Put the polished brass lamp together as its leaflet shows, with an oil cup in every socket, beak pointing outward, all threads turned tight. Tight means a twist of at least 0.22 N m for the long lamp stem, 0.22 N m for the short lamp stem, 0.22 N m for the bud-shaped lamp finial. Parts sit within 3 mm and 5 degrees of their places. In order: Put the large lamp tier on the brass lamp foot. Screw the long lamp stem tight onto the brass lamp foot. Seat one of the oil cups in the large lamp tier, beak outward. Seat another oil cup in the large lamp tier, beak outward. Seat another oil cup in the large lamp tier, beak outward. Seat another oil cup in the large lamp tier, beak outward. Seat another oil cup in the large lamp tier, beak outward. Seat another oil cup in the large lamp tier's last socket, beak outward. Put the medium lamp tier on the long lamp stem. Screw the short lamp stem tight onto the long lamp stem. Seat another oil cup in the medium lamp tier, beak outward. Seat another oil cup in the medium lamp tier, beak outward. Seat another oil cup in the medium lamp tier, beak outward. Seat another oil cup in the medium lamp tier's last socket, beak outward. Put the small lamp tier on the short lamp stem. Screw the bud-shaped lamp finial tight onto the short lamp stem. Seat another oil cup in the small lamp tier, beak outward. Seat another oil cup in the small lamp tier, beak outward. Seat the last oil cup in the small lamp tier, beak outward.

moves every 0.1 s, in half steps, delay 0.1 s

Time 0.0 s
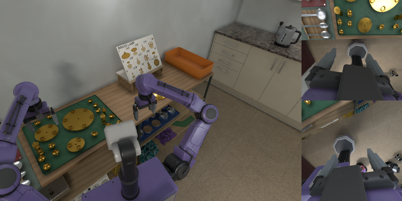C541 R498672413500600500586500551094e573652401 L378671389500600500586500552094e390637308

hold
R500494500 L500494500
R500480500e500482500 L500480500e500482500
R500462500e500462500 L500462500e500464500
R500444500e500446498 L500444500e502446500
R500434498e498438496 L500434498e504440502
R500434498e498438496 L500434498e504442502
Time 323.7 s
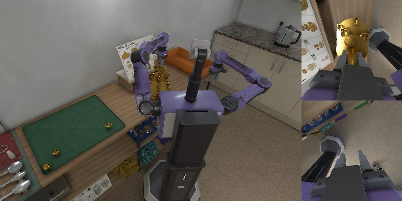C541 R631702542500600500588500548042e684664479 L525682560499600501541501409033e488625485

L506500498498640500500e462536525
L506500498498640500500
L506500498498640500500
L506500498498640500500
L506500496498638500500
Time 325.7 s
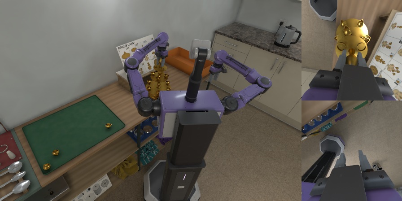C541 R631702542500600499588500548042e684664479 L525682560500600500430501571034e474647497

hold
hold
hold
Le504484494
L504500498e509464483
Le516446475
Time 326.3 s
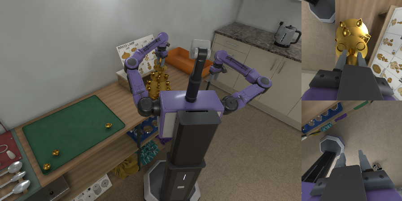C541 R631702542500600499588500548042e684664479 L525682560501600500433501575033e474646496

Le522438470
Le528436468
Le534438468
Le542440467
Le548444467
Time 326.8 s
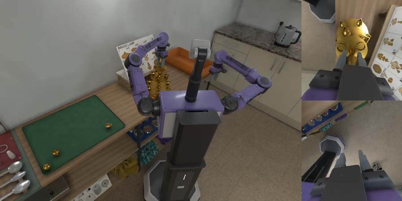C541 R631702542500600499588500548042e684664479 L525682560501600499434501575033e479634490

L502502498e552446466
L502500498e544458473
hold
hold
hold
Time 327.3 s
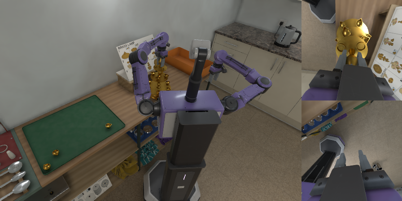C541 R631702542500600499588500548042e684664479 L525682560501600499434502576033e486627486

hold
L502500498502498502511
L502498498e496502502
L502496498e492506505
L500490500e490508507
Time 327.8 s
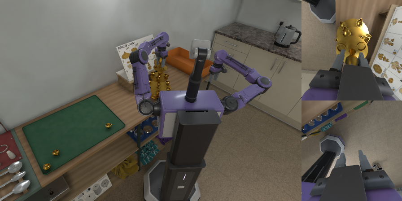C541 R631702542500600499588500548042e684664479 L526682560501600500434501575044e486627486

L498480502500498502500e492508507
L498466502502496502500e494506506
L498434500
L498402500
L494388500500494502500
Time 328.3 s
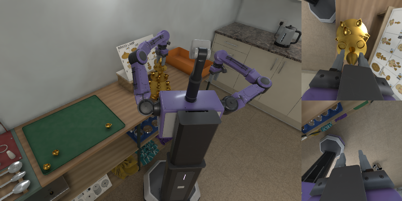C541 R631702542500600499588500548042e684664479 L525675560500600500433499574044e486627486

L484392501500488500504
L454420503500472500500
L416444506502456500505
L376472507502436500500
L350490505502422500500
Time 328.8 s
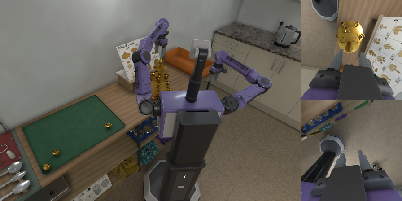C541 R631702542500600499588500548042e684664479 L517657561499600501422499562052e487625484

L336506502502410498500
L335514498502402500500
L341520495502398500500
L349522491502396500500
L357524488502396500500
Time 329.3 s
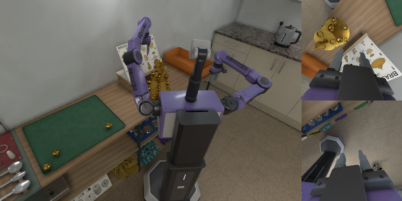C541 R631702542500600499588500548042e684664479 L486659561499600502400499503052e475624478

L363524484502396502500
L368524481502396502500
L374524479502398504500
L378524477502398504500
L384526474502396504500
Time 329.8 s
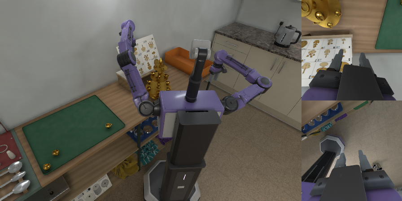C541 R631702542500600499588500548042e684664479 L461663558498600502419499441052e469624474

L388526470502396504500
L393526467500396502500
L397526465500396504500
L401528463500396504500
L405528461500396504500
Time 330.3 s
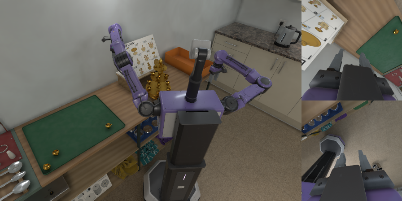C541 R631702542500600500588500548042e684664479 L437669551495600500486499401052e465625472

L409528458500398504500
L413528456498398502500
L415530454498398502500
L418530452498396502500
L422532449498396502500
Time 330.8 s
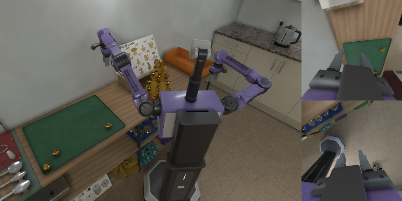C541 R631702542500600500588500548042e684664479 L419675543495600495555499416052e462627472

L426530447496396502500
L428530445496396502500
L430532443496396502500
L432534443496396502500
L436534440496396502500
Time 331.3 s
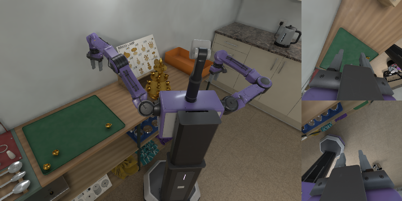C541 R631702542500600500588500548042e684664479 L405680533498600491594499467052e459630472

L437534438496396500500
L439534436498396500500
L441536434498398500500
L443536432498398500500
L447538430498396498500
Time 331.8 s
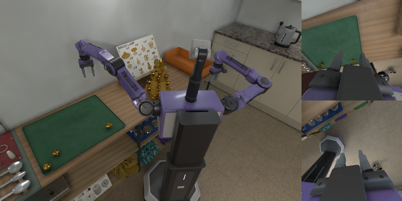C541 R631702542500600499588500548042e684664479 L391688519506599491590499545052e452634470

L449538427498396498500
L450540423498396498500
L452540423498396498500
L454540419498396496500
L454540417498396496500
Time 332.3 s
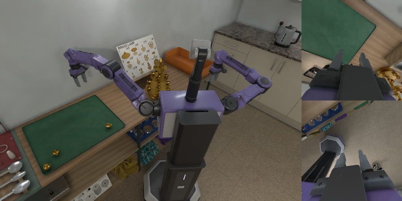C541 R631702542500600499588500548042e684664479 L382695506512599495544499590052e448636466

L456542415500398496500
L458544411500398498500
L459546409500398498500
L461546405500396498500
L463548400500396498500
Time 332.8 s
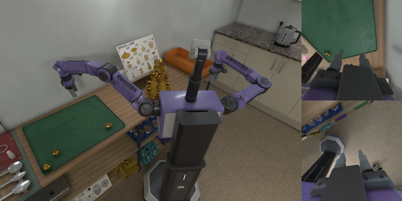C541 R631702542500600499588500548042e684664479 L373705487514599506467499594052e443636457

L464552394500396498500e495500484
L466552390500396500500e495502490
L468552384502396500500e493504490
L469554378502396500500e489510491
L473556370502398500500e485516491
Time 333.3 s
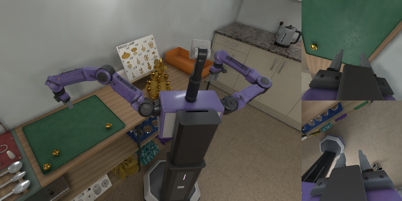C541 R631702542500600499588500548042e684664479 L366715465508598516412499548052e442637454

L474560363502398500500e481522487
L476562357502398500500
L479564351500398500500e474532478
L483566347500402502500e470540478
L489566342500406502500e468546474
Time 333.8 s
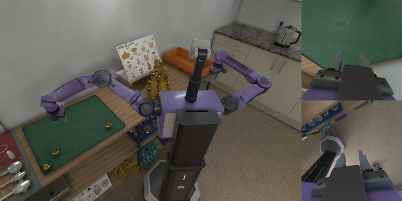C541 R631702542500600499588500548042e684664479 L361726440497598519401500485052e438641451

L491564348500414502500e470548466
L496558360500424502500e470552468
L498548382500444502500e474550472
L501538408500462502500e478544475
L501526436
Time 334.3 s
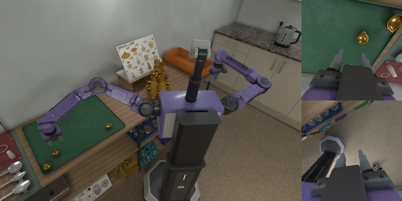C541 R631702542500600500588500548042e684664479 L360739409486598514428500431052e431652444

L501518458
L500510476
hold
hold
hold
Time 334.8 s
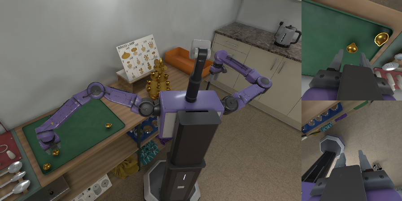C541 R631702542500600500588500548042e684664479 L360742402484598514432499427052e430655441

hold
L500514500
L500528500502502498500
L502542500
L500546500
L500542500
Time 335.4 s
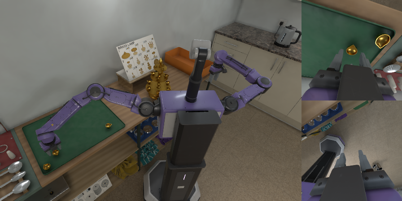C541 R631702542500600500588500548042e684664479 L360746402485598514431500428052e429658440

L500532500
hold
L500508500500500502460
L500504500500500502460
L500504500500500500460
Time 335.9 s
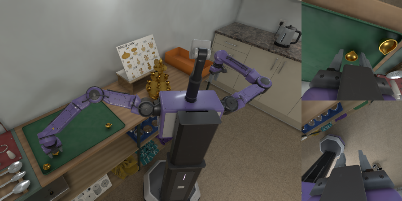C541 R631702542500600500588500548042e684664479 L360751402485598514431500428036e428660439

hold
hold
hold
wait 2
L500486500
L502468506
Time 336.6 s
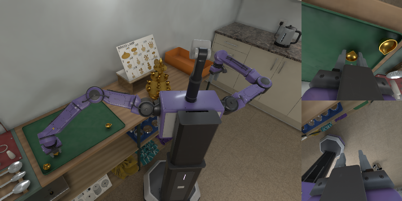C541 R631702542500600499588500548042e684664479 L360751402485598514431500428036e428660439

L506446526498504502500
L514434553498510502500
L524426589500520500500
L534422614500526498500
L542422633500532498500
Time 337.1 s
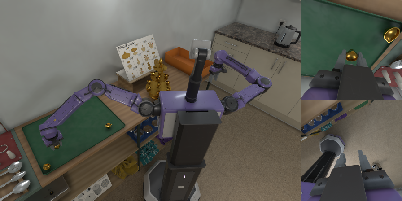C541 R631702542500600500588500548042e684664479 L363739413485598515425499434036e433649447

L548426643500536498500e564424582
L552428647500540500500e570432579
L556430646502542498500e573440575
L560432646502544498500
L564432644502546498500
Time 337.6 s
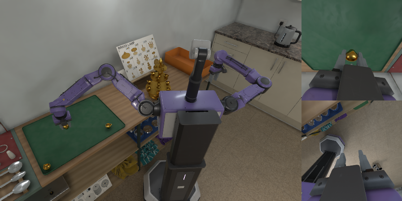C541 R631702542500600500588500548042e684664479 L373725442490598518411499455036e447635463

L570434641500548498500
L574434639500550500500
L578436639500552498500e589460544
L582436637502554498500e589466538
L586438634502554498500
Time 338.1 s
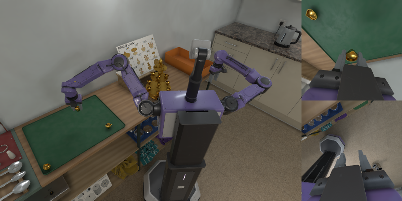C541 R631702542500600500588500548042e684663479 L387712470497598520401499488036e465626473

L592440632502556498500
L595442628500556500500
L601442625500558500500
L605444623500558500500e583480510
L609446621502560498500e579484506
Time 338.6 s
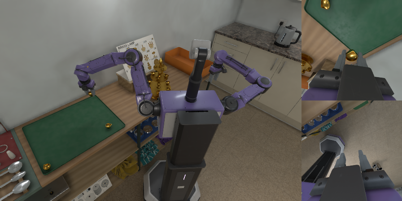C541 R631702542500600500588500548042e684664479 L406701496504598520403499526036e482620477

L612448616500560498500
L616450612500560498500
L622452608500560498500
L626454605502560498500e564494493
L629456601502560498500e562498494
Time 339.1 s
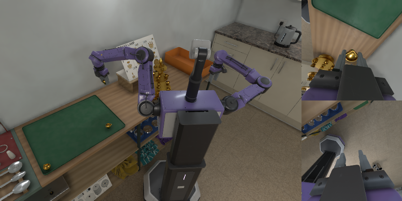C541 R631702542500600499588500548042e684663479 L426692516511598516419500559036e494618477

L633458599502558498500e560500496
L637460593500556498500
L641462588500556500500
L644466584500554500500
L646468580502554498500
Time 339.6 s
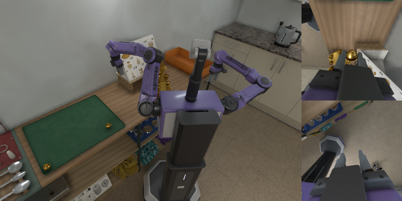C541 R631702542500600499588500548042e684663479 L456684537517598510452500588036e508618476

L650470576502552498500e521496486
L649472572502550498500e505492484
L653474567502546498500e495490486
L655474563502544498500e490494495
L655478559502540498500e490500505
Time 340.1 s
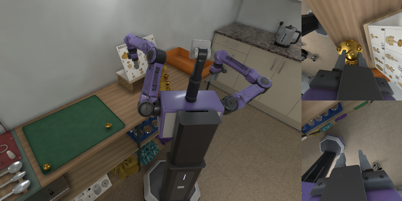C541 R631702542500600499588500548042e684664479 L482680550520598504481500598036e511618474

L648480554502538498500e489506513
L631484545502530498500e495510516
L609486534502524498500e495510518
L580490524e495508514
L555492516e493506511
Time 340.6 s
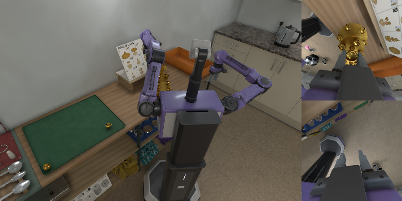C541 R631702542500600499588500548042e684664479 L509677559520598499503500600036e510619476

Le494502506
L514498505
L504498502
hold
hold
